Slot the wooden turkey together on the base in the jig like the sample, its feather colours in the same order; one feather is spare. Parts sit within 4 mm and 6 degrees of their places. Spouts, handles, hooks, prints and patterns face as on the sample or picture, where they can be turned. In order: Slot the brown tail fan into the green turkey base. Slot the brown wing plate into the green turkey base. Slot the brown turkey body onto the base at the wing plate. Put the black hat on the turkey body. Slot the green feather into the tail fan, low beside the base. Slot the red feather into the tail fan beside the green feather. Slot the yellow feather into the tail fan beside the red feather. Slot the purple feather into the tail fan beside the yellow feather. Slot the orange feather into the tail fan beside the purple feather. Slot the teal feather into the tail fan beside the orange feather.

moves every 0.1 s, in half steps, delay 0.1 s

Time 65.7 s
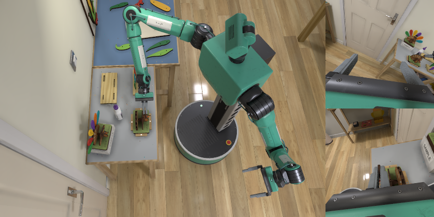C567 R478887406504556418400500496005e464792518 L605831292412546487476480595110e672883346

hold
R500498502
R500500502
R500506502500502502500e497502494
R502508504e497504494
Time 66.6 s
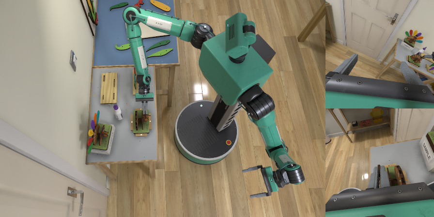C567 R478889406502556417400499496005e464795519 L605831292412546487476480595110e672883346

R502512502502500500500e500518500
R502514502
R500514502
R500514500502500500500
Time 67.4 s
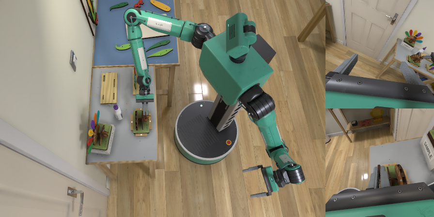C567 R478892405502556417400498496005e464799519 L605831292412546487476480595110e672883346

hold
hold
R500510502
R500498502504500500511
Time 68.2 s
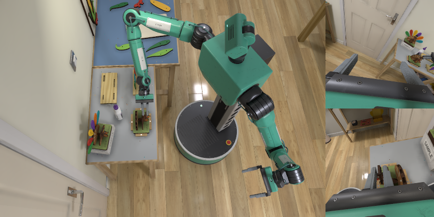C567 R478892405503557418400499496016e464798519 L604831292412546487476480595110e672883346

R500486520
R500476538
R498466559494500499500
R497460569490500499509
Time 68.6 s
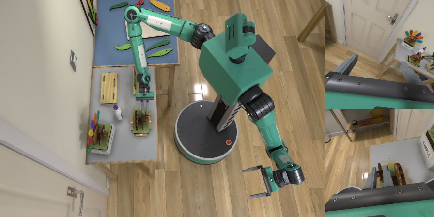C567 R478889409502557418400499496016e466796524 L605831292412546487476480595110e672883346

R494470565490500499500
R493480553490500499500
R491486547492500501500
R491486547492500501500
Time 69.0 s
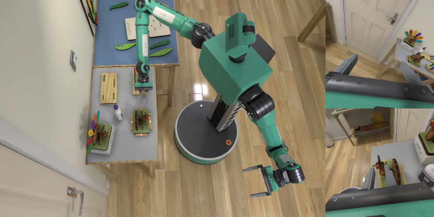C567 R476882424503550414400499497025e485810554 L605831292412546487476480595110e672883346

R488486563492500499500e565514564
R480486586494500499500
R475488595498500500500
R473498597506500501500
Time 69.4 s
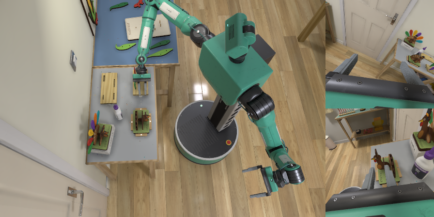C567 R472880438503547412400500497025e496811565 L605831292412546487476480595110e672883346

R471512595518500500500
R469524595526500499500
R466538588530500501500
R466552580534500501500
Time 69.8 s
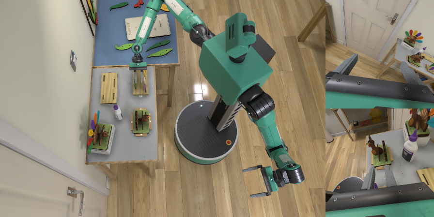C567 R465884462503560420400500497025e506802573 L605831292412546487476480595110e672883346

R470556559530500501500
R476556539524500502500
R484546518516500500500
R492534501510500501500
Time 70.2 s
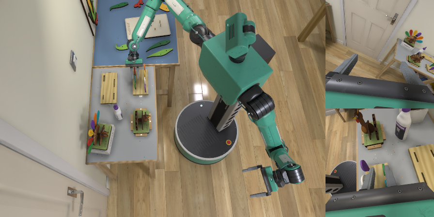C567 R458896473502575434400500497025e504804572 L605831292412546487476480595110e672883346

R500520496
hold
hold
hold
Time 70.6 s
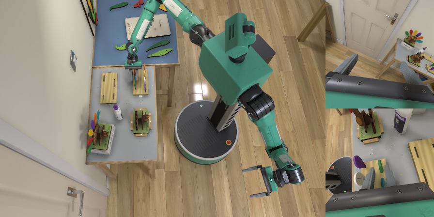C567 R457900473502577436400500497025e502806571 L605831292412546487476480595110e672883346

hold
hold
hold
R502498498
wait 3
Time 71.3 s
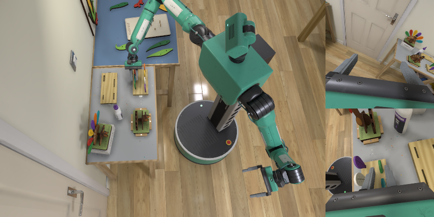C567 R457900473502577436400500497025e502806570 L605831292412546487476480595110e672883346

R501512490500498502500
R502526480
R502530476
R502526480
R503514488
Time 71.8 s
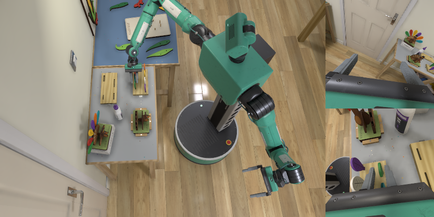C567 R457904469502577436400499496025e499809568 L605831292412546487476480595110e672883346

hold
hold
R502498502500500500475
hold
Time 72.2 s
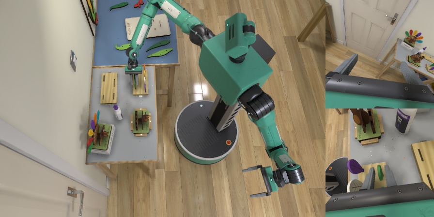C567 R457906467502577436400499496025e498811567 L605831292412546487476480595110e672883346

hold
hold
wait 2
R502478500
R502456498
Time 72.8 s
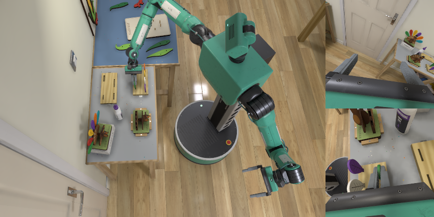C567 R457906467502577436400499496006e498811567 L605831292412546487476480595110e672883346

R503444490504500502500
R504440476510500501500
R503442453516500500500
R504446433520500500500
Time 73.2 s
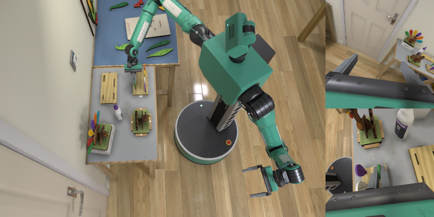C567 R458894464502580440400499496006e498808567 L605831292412546487476480595110e672883346

R504456419522500502500
R505466411524500502500e431530430
R505472407528500501500e419528409
R505478405530500501500e417528396
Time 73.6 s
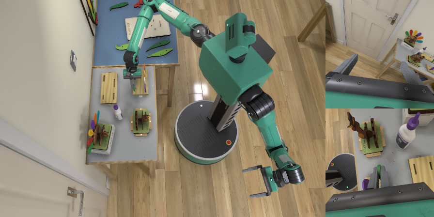C567 R458885445502589455400499495006e484815552 L605831292412546487476480595110e672883346

R507486405530502501500e420522381
R507490405530502503500
R507494407530500503500
R507498407532500501500
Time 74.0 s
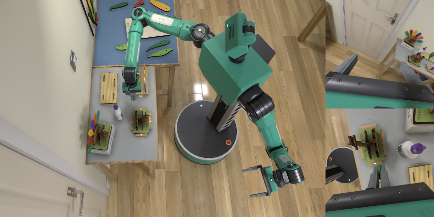C567 R459883426501597475400500496006e471818532 L605831292412546487476480595110e672883346

R505500407532500501500
R507502405532500503500
R507504407530500503500
R507508407530500503500
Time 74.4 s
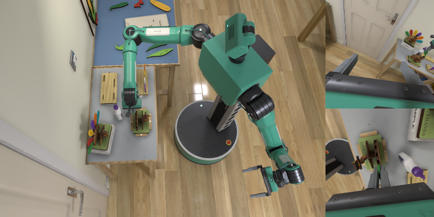C567 R460883405500600500400500496006e461820498 L605831292412546487476480595110e672883346

R507514409528500501500
R507518407526500501500
R507528411524500502500
R508538417522500502500
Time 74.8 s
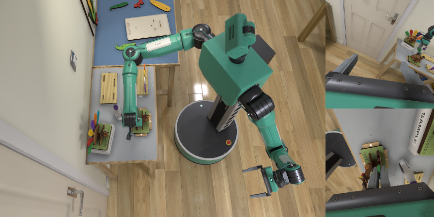C567 R462887381499597525400500496006e467821456 L605831292412546487476480595110e672883346

R508544435518500502500
R505546451514498503500
R503542474510498501500
R503538494506500501500
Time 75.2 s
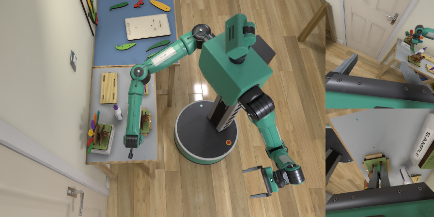C567 R463897367498592539400500496006e478825435 L605831291412546487476480595110e672883346

R501530510504500500500
R498520518502500500500
R499510514
hold
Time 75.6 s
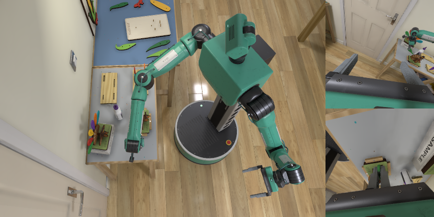C567 R463902368498591542400500496006e479827434 L605831292412546487476480595110e672883346

R502498504
hold
R500498504
R501500508
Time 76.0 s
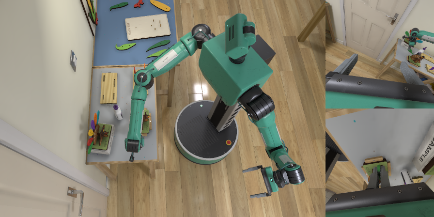C567 R463903368498591542400500496006e479828435 L605831292412546487476480595110e672883346

R501504510
R501506512
R501506512502500500500
R501504512
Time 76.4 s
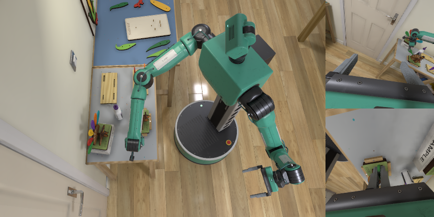C567 R463904370498591542400500496006e478828436 L605831292412546487476480595110e672883346

R503502512
R501502512
R501502512
R499504512
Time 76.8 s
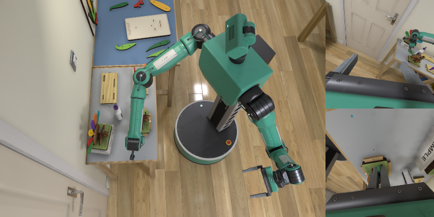C567 R463905372498591542400500496006e477829438 L605831292412546487476480595110e672883346

R499504514
R501502514
R501502512
R501504512
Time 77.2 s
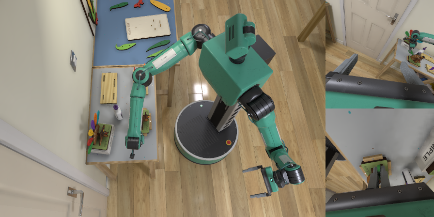C567 R463906374498591542400500496006e477829439 L605831292412546487476480595110e672883346

R501504514
R501504514
R499504514
R499504512
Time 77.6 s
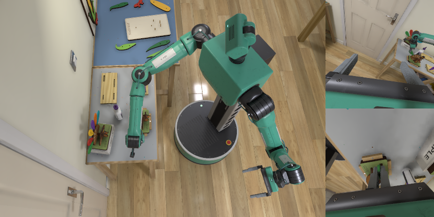C567 R463907376498591542400500496006e476830441 L605831292412546487476480595110e672883346

R501504512
R501504512
R499508514
R500510518
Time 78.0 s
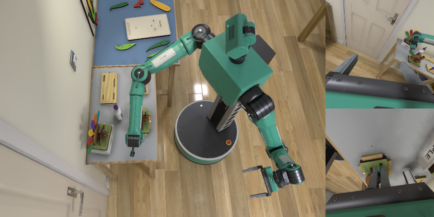C567 R463908377498591542400500496006e475830443 L605831291412546487476480595110e672883346

R500512522
R498512522502502500500
hold
hold
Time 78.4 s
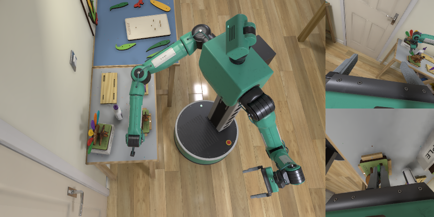C567 R463908377498591542400499496006e474830443 L605831291412546487476480595110e672883346

R499506512
R500498504500500498510
R502498502
hold
R502496500
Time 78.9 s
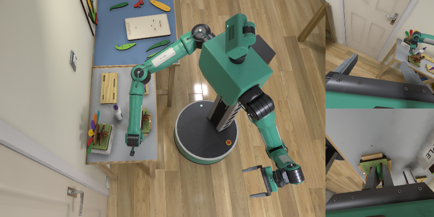C567 R463908378499591542400500496016e475830443 L604831292412546487476480595110e672883346

R502492498
R501476492
R501460488
R499450494496500500500
